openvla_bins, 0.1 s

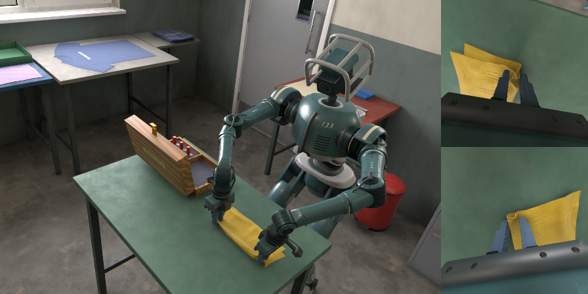R -12 277 1383, -10 84 53, 74 -30 61, 20. L 145 380 1240, -23 73 65, -73 31 -61, 20. Base. Camera 988, 10 -84 -53

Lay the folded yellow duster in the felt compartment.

126 126 125 128 128 128 47 127 125 124 128 128 128 46 128 128 128
